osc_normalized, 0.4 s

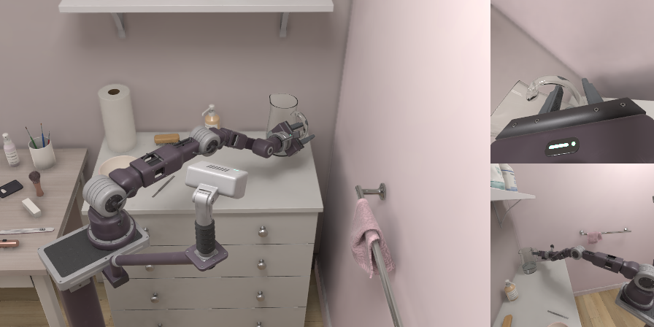R 907 74 120, 95 20 -24, 3 -83 -55, 46. Camera -251 -1019 1211, 49 61 -62, 78 -62 1

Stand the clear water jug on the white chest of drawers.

[-0.180, -0.038, 0.046, 0.000, 0.000, 0.000, 0.17]
